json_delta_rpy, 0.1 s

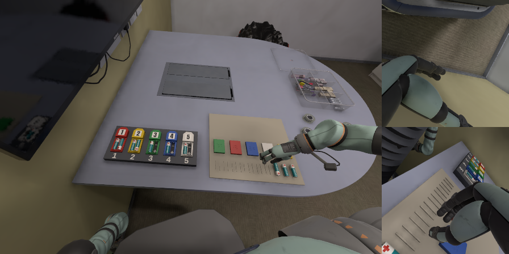R 269 -388 813, 2 7 -100, 30 95 7, 19, tips 13 24 105, 17 55 106, 3 55 105. L 109 304 469, -80 60 -5, 8 19 98, 81, tips 13 10 103, 18 -89 104, 3 -90 105. Base. Head -17 46. Camera 151 -25 1326, 54 -21 -81, -29 -96 5

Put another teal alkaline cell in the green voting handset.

{"right": {"position": {"x": -7.6, "y": -12.6, "z": -5.0}, "rotation": {"roll": -0.3, "pitch": 0.1, "yaw": -0.8}}, "left": {"position": {"x": -0.3, "y": 0.0, "z": 0.3}}}
